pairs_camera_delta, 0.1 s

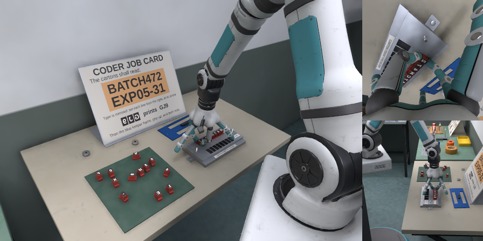R 73 73 935, -8 82 57, -40 -55 73, 84, tips 0 -17 147, 112 -36 129, 9 14 148, -69 95 129, -112 -36 129. Camera 604, 6 -84 -55

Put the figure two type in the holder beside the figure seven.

position x=+0 y=+1 z=+0 rotation rx=-0.1 ry=+0.0 rz=-0.1 grip=+1 thumb thumb_x=+0 thumb_y=-2 thumb_z=+0 index index_x=+0 index_y=+0 index_z=+0 middle middle_x=+2 middle_y=+0 middle_z=+0 ring ring_x=+0 ring_y=+0 ring_z=+0 little little_x=+0 little_y=+0 little_z=+0
